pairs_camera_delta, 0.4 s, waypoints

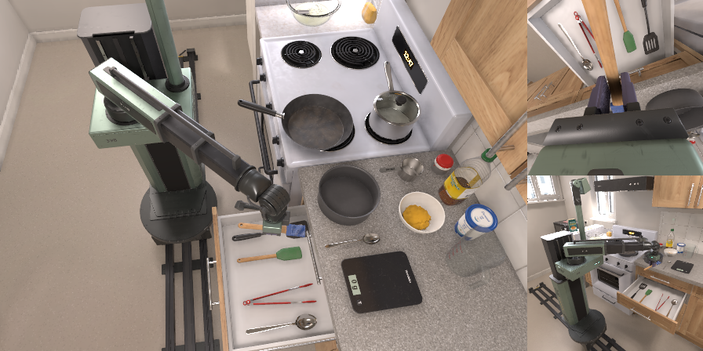R 27 160 1086, -1 52 85, 10 -85 52, 21. Camera 1423, 0 -52 -85

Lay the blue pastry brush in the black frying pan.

position x=+51 y=-113 z=+69 rotation rx=+0.0 ry=+0.3 rz=-0.2 grip=-21
